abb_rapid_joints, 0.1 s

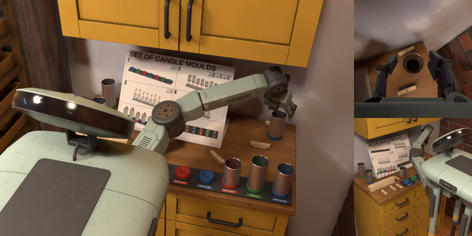R joints 11 108 82 56 105 83 -48, 836 -459 122, 54 -20 -82, -34 -94 0, 74. Torso joints 610. Camera -478 -339 1017, 78 16 -60, 22 -97 3
MoveAbsJ [11.2,108.3,82.2,55.7,104.8,82.9,-47.5], vmax, fine, tool0;
g_MoveTo 74.2;
Set_torso [609.8];

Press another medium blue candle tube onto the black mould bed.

MoveAbsJ [9.8,106.5,83.0,59.0,105.7,81.4,-49.7], vmax, fine, tool0;
